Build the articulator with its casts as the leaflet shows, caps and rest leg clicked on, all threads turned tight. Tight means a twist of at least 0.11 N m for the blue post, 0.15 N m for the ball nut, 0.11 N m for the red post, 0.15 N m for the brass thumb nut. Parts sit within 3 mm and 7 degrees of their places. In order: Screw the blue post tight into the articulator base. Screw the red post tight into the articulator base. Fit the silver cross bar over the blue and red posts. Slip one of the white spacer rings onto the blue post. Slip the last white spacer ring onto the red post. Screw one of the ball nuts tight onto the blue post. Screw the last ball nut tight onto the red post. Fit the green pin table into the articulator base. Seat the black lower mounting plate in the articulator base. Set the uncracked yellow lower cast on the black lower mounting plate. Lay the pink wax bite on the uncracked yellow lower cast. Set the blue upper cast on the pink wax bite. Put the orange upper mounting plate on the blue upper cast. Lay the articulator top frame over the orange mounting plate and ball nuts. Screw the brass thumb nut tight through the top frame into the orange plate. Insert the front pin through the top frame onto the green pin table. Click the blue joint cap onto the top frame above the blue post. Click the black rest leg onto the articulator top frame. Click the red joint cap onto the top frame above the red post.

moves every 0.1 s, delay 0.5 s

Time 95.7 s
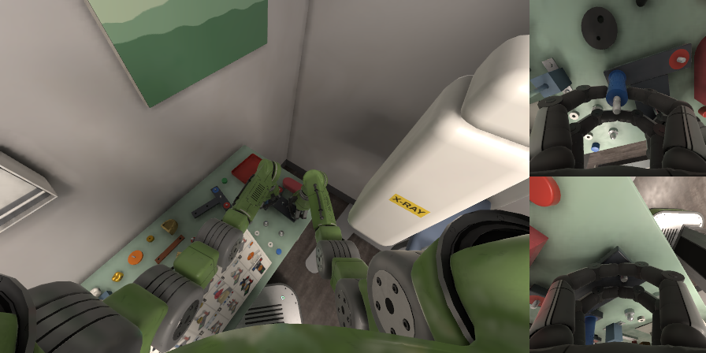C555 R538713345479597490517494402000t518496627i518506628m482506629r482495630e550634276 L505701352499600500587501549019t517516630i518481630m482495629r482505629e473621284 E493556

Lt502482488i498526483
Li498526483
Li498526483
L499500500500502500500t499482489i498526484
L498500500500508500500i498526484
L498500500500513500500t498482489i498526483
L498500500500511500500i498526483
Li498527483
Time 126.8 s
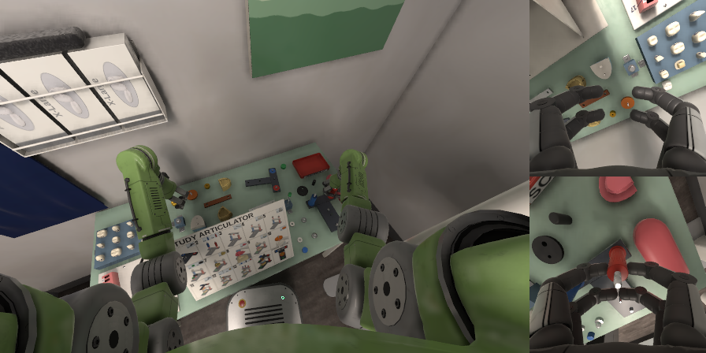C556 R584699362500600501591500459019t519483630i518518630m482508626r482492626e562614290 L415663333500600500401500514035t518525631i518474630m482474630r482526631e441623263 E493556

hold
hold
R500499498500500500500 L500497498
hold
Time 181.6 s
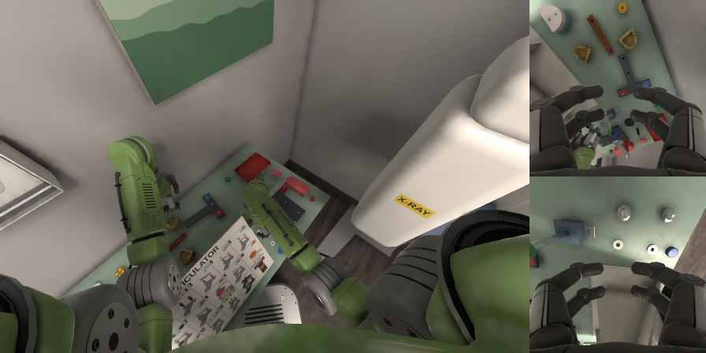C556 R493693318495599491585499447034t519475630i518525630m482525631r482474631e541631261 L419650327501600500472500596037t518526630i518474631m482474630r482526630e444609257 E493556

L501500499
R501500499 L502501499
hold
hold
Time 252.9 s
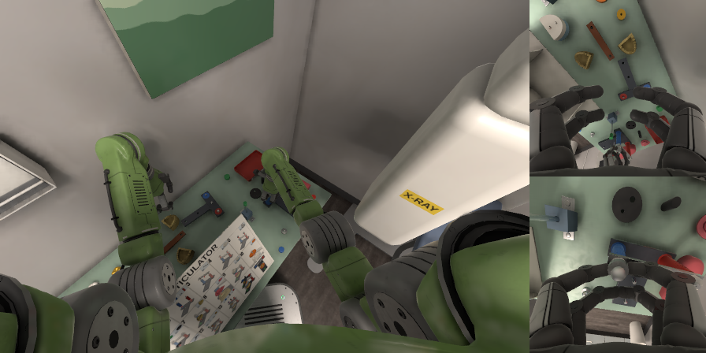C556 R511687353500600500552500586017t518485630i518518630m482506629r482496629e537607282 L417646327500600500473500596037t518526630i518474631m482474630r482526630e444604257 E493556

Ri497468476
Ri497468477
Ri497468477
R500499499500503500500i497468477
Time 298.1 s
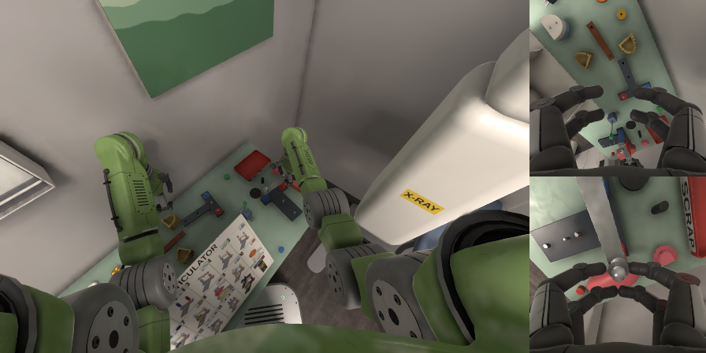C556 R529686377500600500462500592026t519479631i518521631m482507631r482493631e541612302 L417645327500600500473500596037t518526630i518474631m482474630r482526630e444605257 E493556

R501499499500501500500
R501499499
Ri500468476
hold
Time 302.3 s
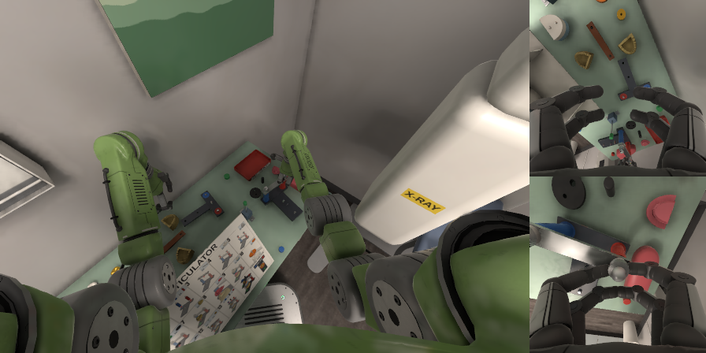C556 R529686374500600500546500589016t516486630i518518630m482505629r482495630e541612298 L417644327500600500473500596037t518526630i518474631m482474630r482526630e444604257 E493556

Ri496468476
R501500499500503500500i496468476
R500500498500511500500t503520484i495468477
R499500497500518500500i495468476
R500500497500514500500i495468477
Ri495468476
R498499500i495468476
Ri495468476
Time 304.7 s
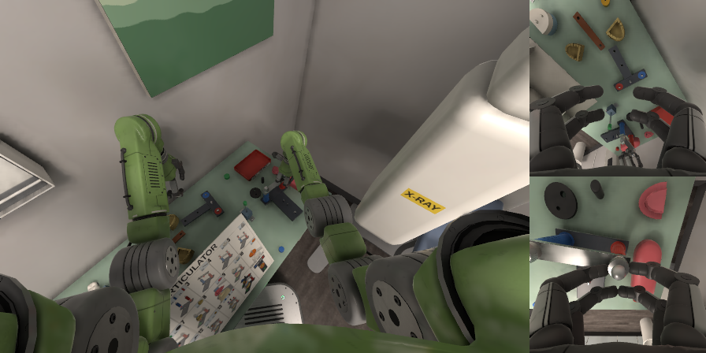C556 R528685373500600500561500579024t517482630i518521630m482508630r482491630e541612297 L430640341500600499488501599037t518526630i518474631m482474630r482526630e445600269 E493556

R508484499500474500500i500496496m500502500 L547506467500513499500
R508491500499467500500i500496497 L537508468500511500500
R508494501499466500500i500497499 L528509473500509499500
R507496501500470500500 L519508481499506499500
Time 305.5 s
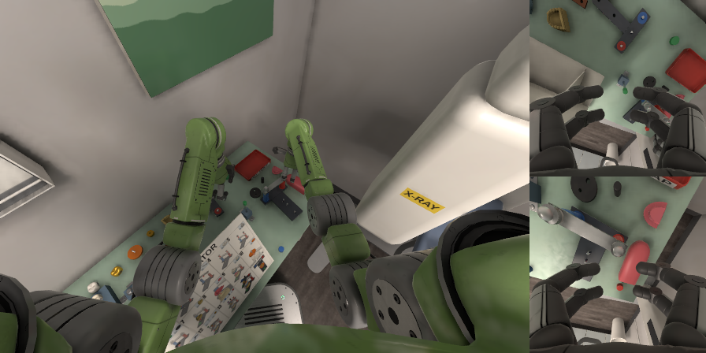C556 R532673374500600500522500598044t518471631i518530631m482529631r482471631e542608297 L469643334499600501523499597037t518526630i518474631m482474630r482526630e455603261 E493556

hold
R500499499
hold
hold
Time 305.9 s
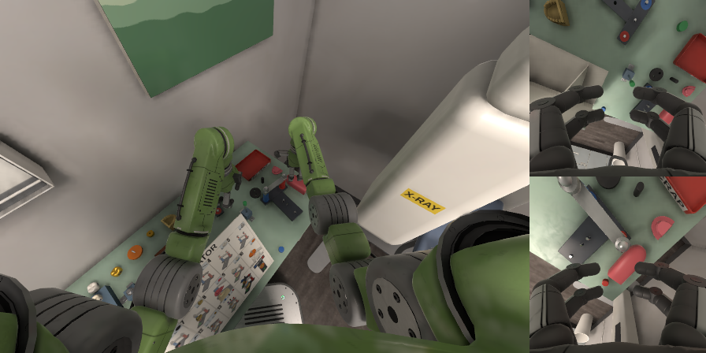C556 R534672374500600500495500600043t518471631i518529631m482529631r482471631e543609297 L472644330500600500527500596037t518526630i518474631m482474630r482526630e456604258 E493556

L500500499
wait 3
B501500503
B504501514
B509502529
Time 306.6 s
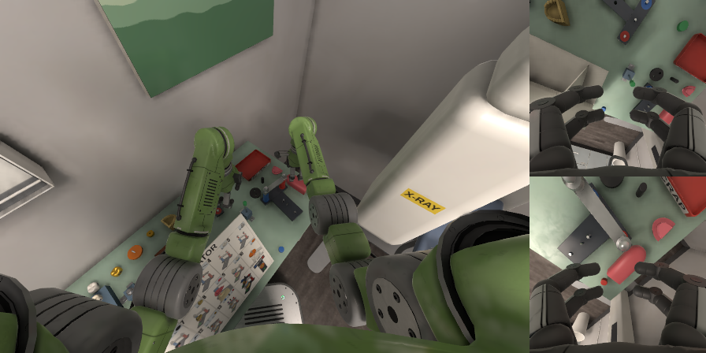C556 R534672374500600500494500600043t518471631i518529631m482529631r482471631e543609297 L472644330500600500527500596037t518526630i518474631m482474630r482526630e456604258 E493556

R498500500 B513503544
B517504556
B520505566
B522505572
B522505574
B522505573
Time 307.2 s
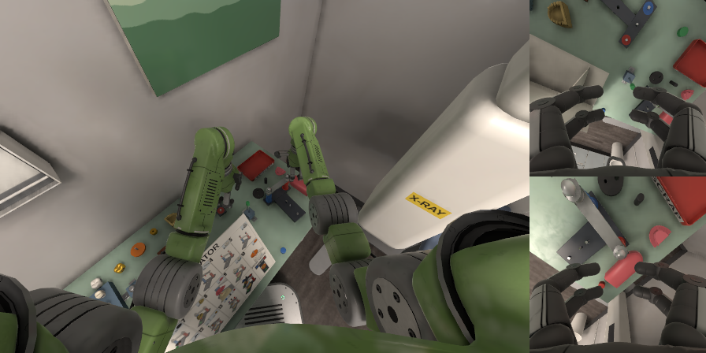C555 R534672375499600500494500600043t518471631i518529631m482529631r482471631e541609300 L471644331500600500527500596037t518526630i518474631m482474630r482526630e454604260 E493556

B521505568
B518504560
B514503549
B510502536
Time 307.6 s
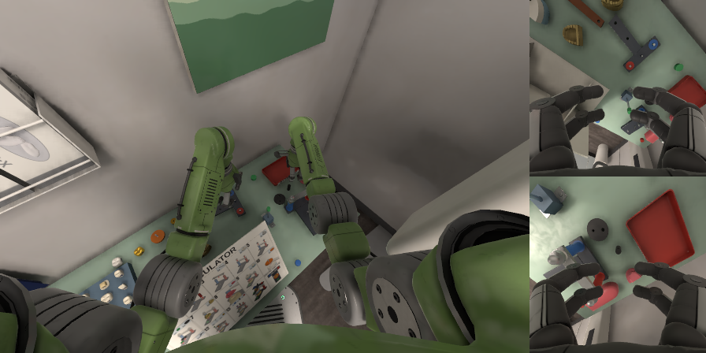C556 R534672374500600500494500600043t518471631i518529631m482529631r482471631e541609299 L472644330500600500527500596037t518526630i518474631m482474630r482526630e454604258 E493556

B506502521
hold
hold
hold
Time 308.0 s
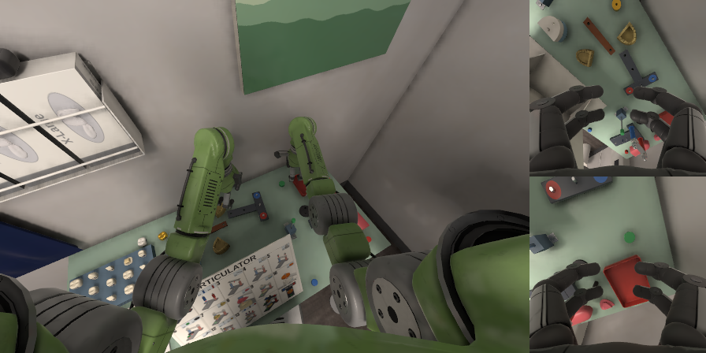C556 R534672373500600500494500600043t518471631i518529631m482529631r482471631e542609298 L472644330500600500527500596037t518526630i518474631m482474630r482526630e455604257 E493556

hold
hold
hold
hold
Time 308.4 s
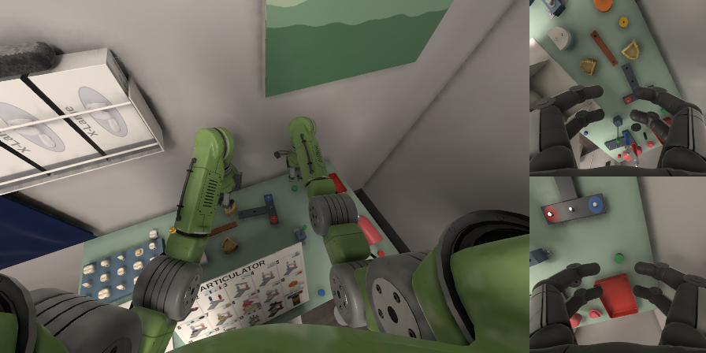C556 R534672373500600500494500600043t518471631i518529631m482529631r482471631e544609296 L472644330500600500527500596037t518526630i518474631m482474630r482526630e456604257 E493556

hold
hold
hold
R502504499500499500500e500496502
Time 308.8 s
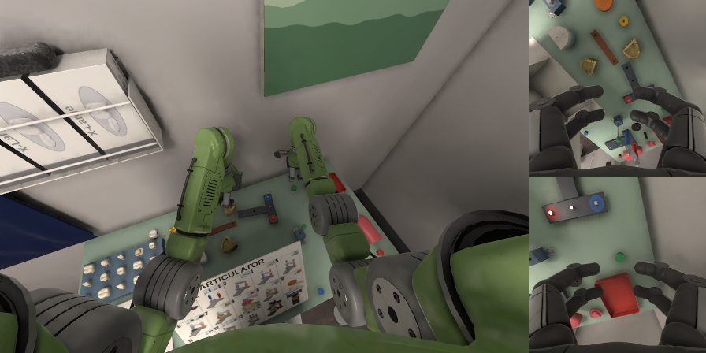C556 R534672374500600500494500600043t518471631i518529631m482529631r482471631e543609297 L472644331500600500527500596037t518526630i518474631m482474630r482526630e456604258 E493556

R504510500500498500500
R508520501500496500500
R511530502501494500500
R514541503501492500500
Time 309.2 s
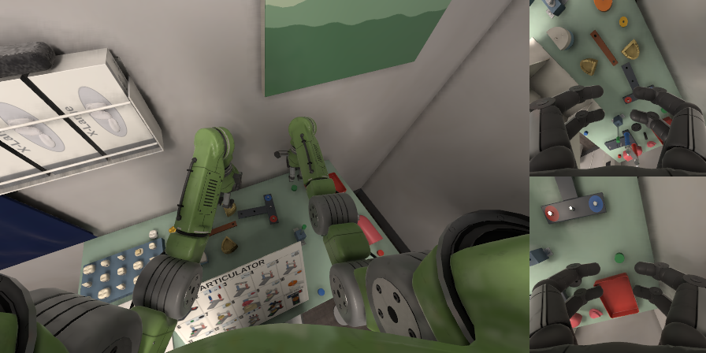C556 R534672374500600500494500600043t518471631i518529631m482529631r482471631e543609297 L472644330500600500527500596037t518526630i518474631m482474630r482526630e456604258 E493556

R516547503501491500500
R515544502501491500500
R513536501501493499500
R509525501501495499500
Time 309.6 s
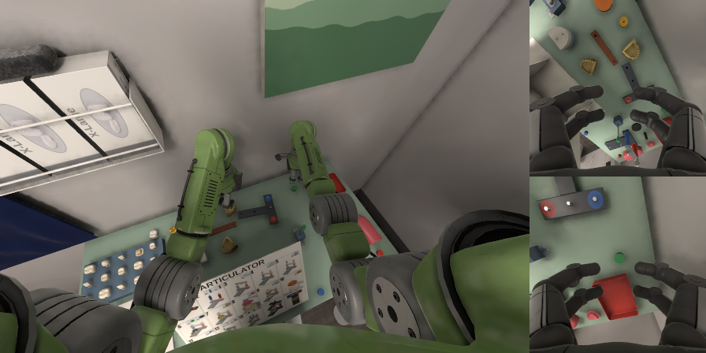C556 R536679374500600499490501599043t518471631i518529631m482529631r482471631e544611298 L472645330500600500527500596037t518526630i518474631m482474630r482526630e456605258 E493556

R505515500501497500500
R502506499
hold
hold
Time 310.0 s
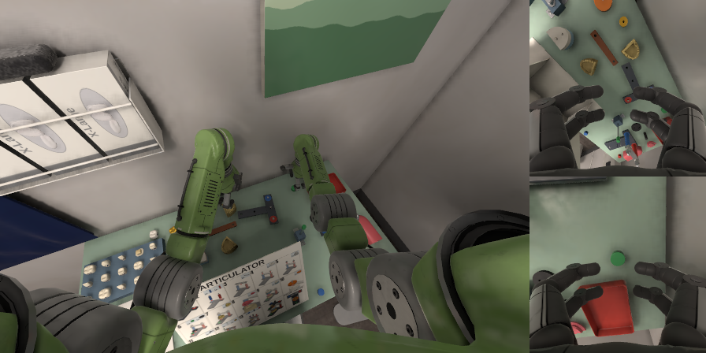C556 R542697376500600499478500598043t518471631i518529631m482529631r482471631e547615301 L472645330500600500527500596037t518526630i518474631m482474630r482526630e456605258 E493556

hold
hold
hold
hold
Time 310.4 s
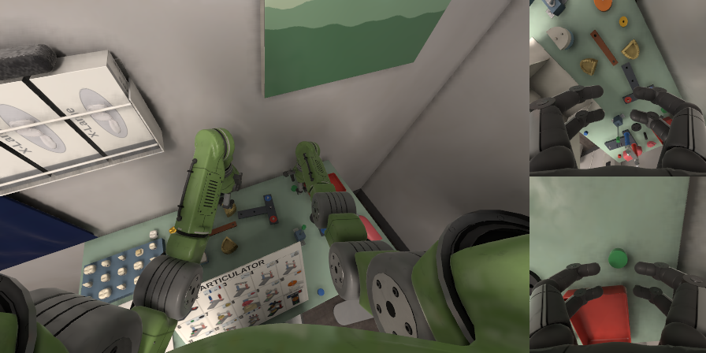C556 R544703376500600500474500597043t518471631i518529631m482529631r482471631e547616302 L472645330500600500527500596037t518526630i518474631m482474630r482526630e456605258 E493556

R499503499e499491507
R498508499e499491509 Le500498501
R498513499500499500500
R499517498
R500513500
R500509499
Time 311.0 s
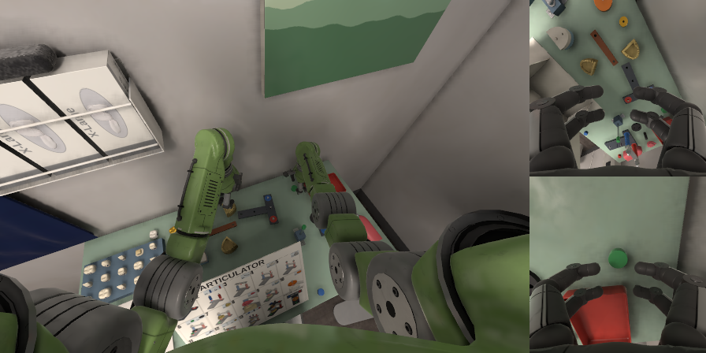C556 R544703376500600500475500597043t518471631i518529631m482529631r482471631e547615303 L472645330500600500527500596037t518526630i518474631m482474630r482526630e456605258 E493556

R500504499
hold
hold
hold
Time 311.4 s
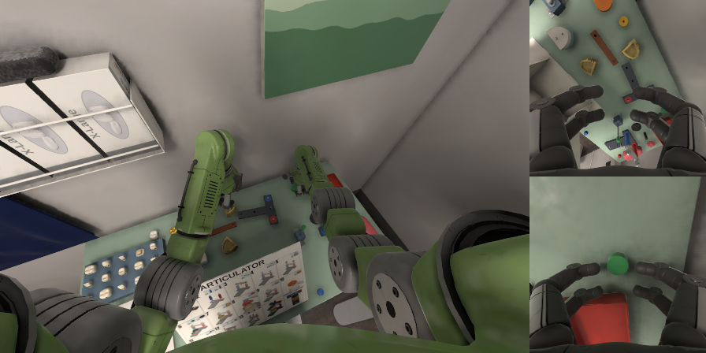C556 R544710376500600500474500597043t518471631i518529631m482529631r482471631e547615307 L472646330500600500527500596037t518526630i518474631m482474630r482526630e456605258 E493556

Rt500506500i500494500m500494500r500506500
Rt500512500i500489500m500489500r500511500
Rt500511500i500488500m500488500r500512500
Rt500498499i500499499m500499499r500501499
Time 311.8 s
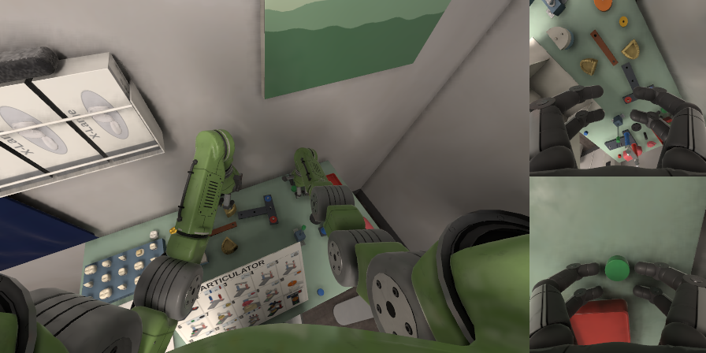C556 R544712376500600500474500597043t518471631i518529631m482529631r482471631e547615307 L472646330500600500527500596037t518526630i518474631m482474630r482526630e456605258 E493556

Rt500498498i500497498m500498498r500502498
Rt500501497i500493496m500496497r500504497
Rt500507497i500489495m500490496r500510496
hold
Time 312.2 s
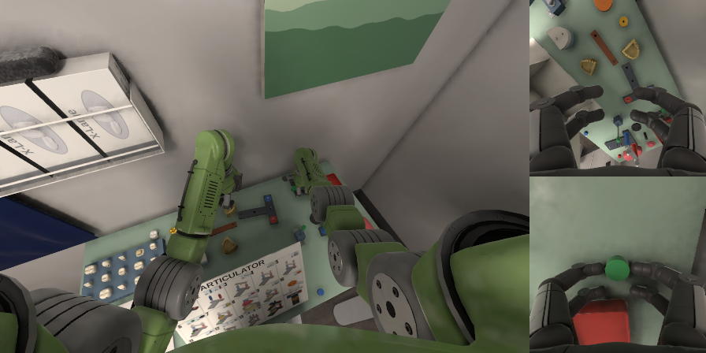C556 R544712376500600500474500597026t518480631i518522631m482520631r482480631e547615307 L472646330500600500527500596037t518526630i518474631m482474630r482526630e456605258 E493556

R500495499t500508498i500490497m500493498r500507498
R500489499t500508498i500490497
R505482495500501500500i500489497m500497500r500503500
R514474487500503500500t500508497
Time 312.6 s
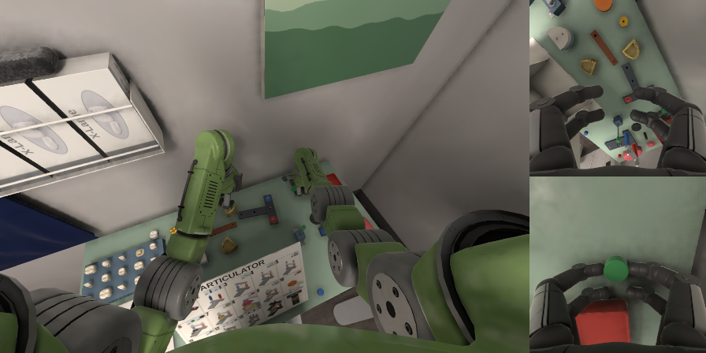C556 R544712376500600500474500597025t518478629i518519629m482515628r482484628e547615307 L472646330500600500527500596037t518526630i518474631m482474630r482526630e456605258 E493556

R526470477500504500500i500488495e511509467
R538469468500506500500e514512461
R545471463499507500500i500489495m500501500r500499500
R547472461499507500500t500506497i500491496m500502501r500498501
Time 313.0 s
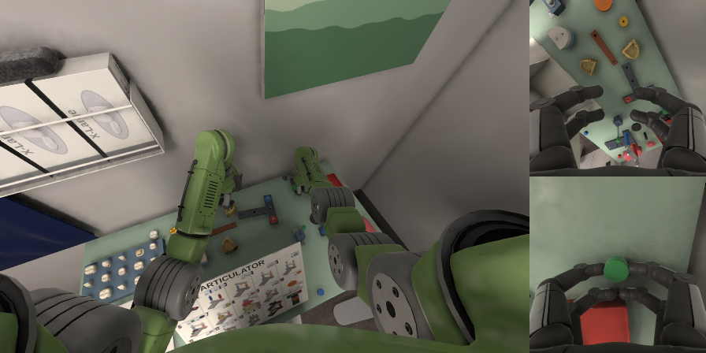C556 R545708376500600500474500597024t518479630i518519630m482509626r482491626e547615304 L472646330500600500527500596037t518526630i518474631m482474630r482526630e456605258 E493556

R547472462499507500500t500505498i500492497m500503502r500496502
R547471462499507499500t500504498i500493497m500504502
R547472462499507499500t500505498m500502501
R547472462499507500500i500492497r500499500
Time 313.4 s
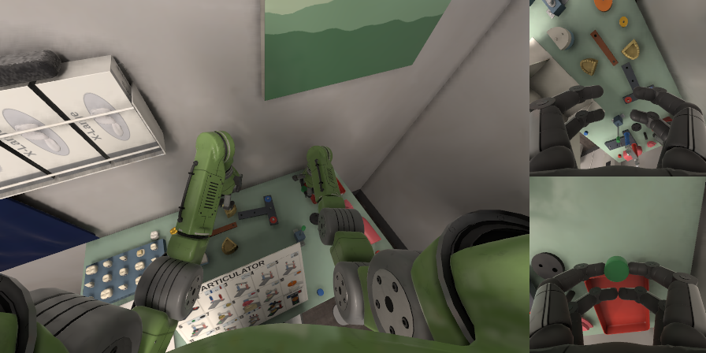C556 R559698365500600501482499598024t518479631i518519630m482508626r482492626e553622288 L472648330500600500527500596037t518526630i518474631m482474630r482526630e456607258 E493556

R549476461499506500500t500507496i500489495m500497498r500503498
R551482459499506499500t500508496i500488495m500496498r500504498
R551493459499507499500
R549504460499507500500
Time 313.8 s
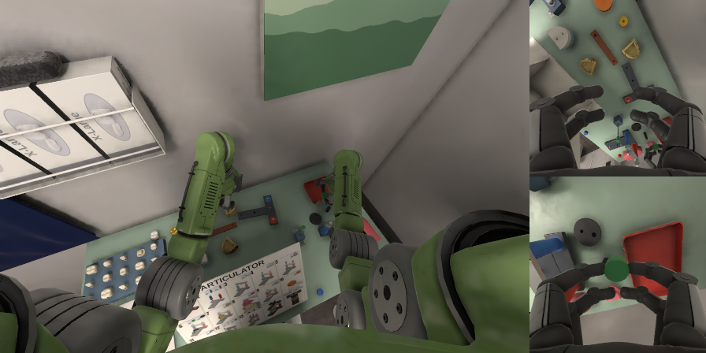C556 R578686349500600501492499600024t518479631i518519631m482511628r482488628e556621274 L472648331500600500527500596037t518526630i518474631m482474630r482526630e455607258 E493556

R547517461499507500500
R545529463499507499500t500507497i500489495m500501500r500499500
R540533468500506499500t500506497i500490496m500502501r500498501
R534531472500505499500i500491496m500503501r500497501
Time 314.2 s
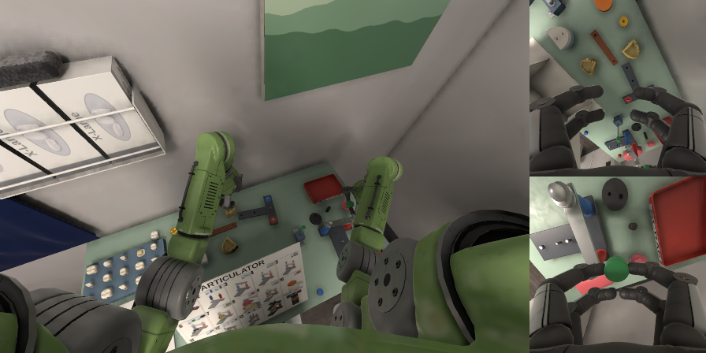C556 R599679333500600501501499600024t518479630i518519630m482508626r482491626e559620266 L472648331500600500527500596037t518526630i518474631m482474630r482526630e456607258 E493556

R526524478500505499500t500505498i500492497r500497502
R518515484t500506498r500499501
R509508491t500507497i500489495m500499499r500502499
R503503496500501499500m500498499
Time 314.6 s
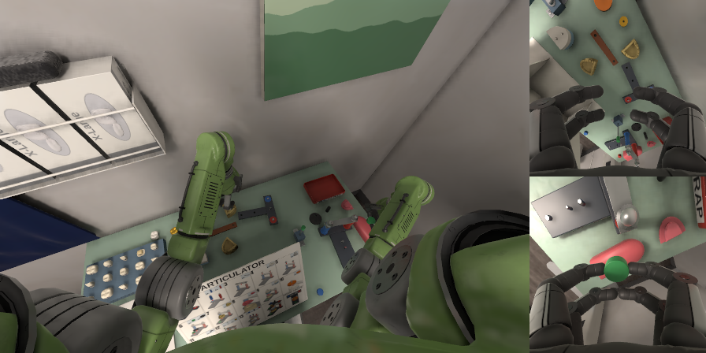C556 R617689318499600500510500599024t518479630i518519630m482508626r482491626e563624263 L472648331500600500527500596037t518526630i518474631m482474630r482526630e455607258 E493556

Rt500508496i500488494m500497499
hold
Rm500499500r500501500
Ri500489495
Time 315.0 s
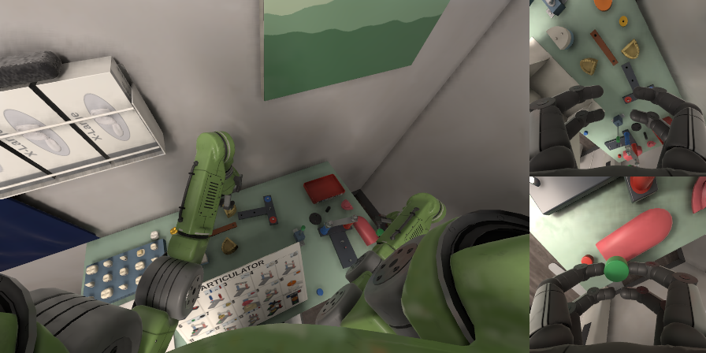C556 R625696312499600500515500599024t518479631i518519631m482510627r482489627e566626263 L472648331500600500527500596037t518526630i518474631m482474630r482526630e455607258 E493556

Rt500507497i500490496m500501501r500500501 B500501500
Rt500506497m500502501r500499501 B496507500
Ri500491496m500503501r500498501 B489519500
Rt500505498i500493497m500503501r500497501 B481533500
Rm500503501r500497501 B475543500
Ri500491496m500500501r500499500 B471550500
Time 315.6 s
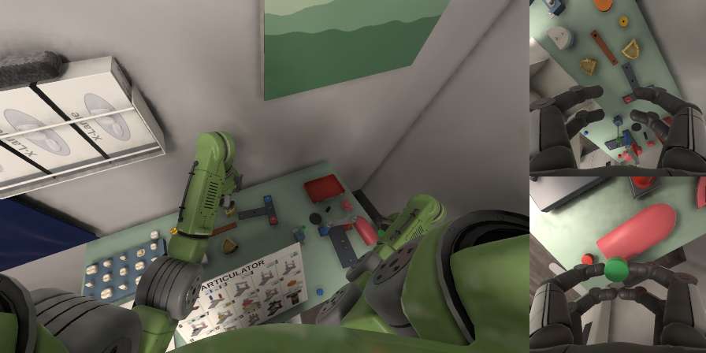C556 R626697312500600500516500599023t518479630i518519630m482508626r482492626e566626263 L472648331500600500527500596037t518526630i518474631m482474630r482526630e455607258 E493556

Rt500507497i500489495m500497499r500502499 B470551500
Rm500496498r500503498 B472548500
Ri500488494 B477540500
Ri500488495 B484529500
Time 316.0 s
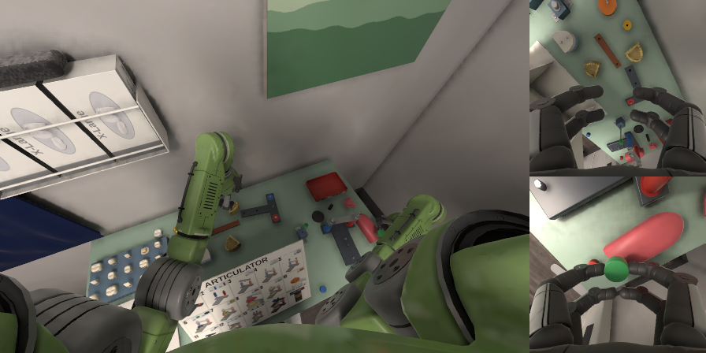C556 R624698310499600500516500599024t518479630i518519630m482511627r482490628e560626258 L470648329499600500527501596037t518526630i518474631m482474630r482526630e449607253 E493556

B492515500
hold
Ri500489496m500501501r500500501
hold
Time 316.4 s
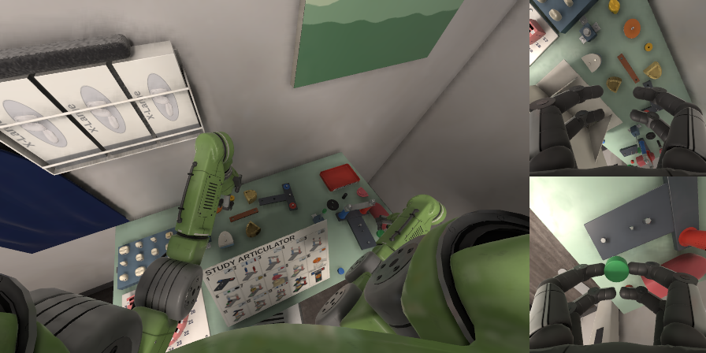C555 R627696313500600500516499599024t518479630i518519630m482508626r482491627e567626264 L473648332501600501527499596037t518526630i518474631m482474630r482526630e456607259 E493556

Ri499491496m500502501r500499501
Rt501506497m500502501r500498501
Rt501505498i499493497m500503501r500497501
Ri499493497m500503501r500497501
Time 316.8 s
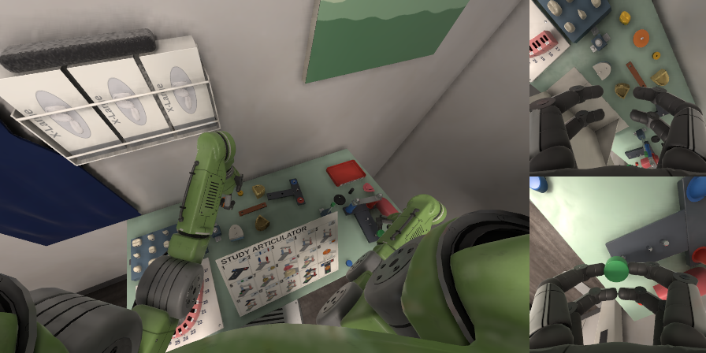C555 R627696312500600500516500599024t518479631i518519630m482508626r482491626e568626264 L473648331500600500527500596037t518526630i518474631m482474630r482526630e457607259 E493556

Ri499492497m500501501r500499501
Rt500507497i499489495m500498499r500502499
Rm500497498r500503498
R500500499i499488494m500497498r500503498e501493501
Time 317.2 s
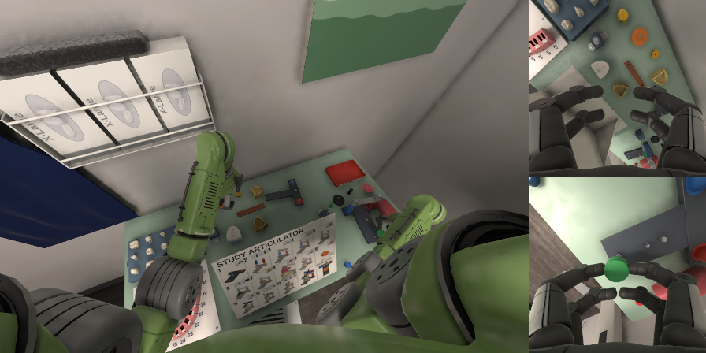C556 R625697311500600500516500599024t518479631i518519631m482510627r482490627e566626263 L471648330500600500527500596037t518526630i518474631m482474630r482526630e455607258 E493556

R499503499500502500500e501494501
R499507499500505500500e502498502
R500514500500509500500
R502517501500511499500
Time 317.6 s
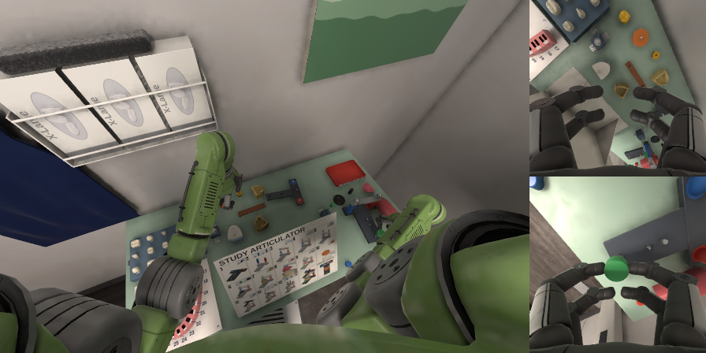C556 R626697312500600500516500599024t519479631i518519631m482510627r482489627e566626263 L472648331500600500527500596037t518526630i518474631m482474630r482526630e455607258 E493556

R501516501500509499500i500489495
R500511500500506500500i500490496m500501501r500499501
hold
Rt499506497i500491496m500502501r500498501
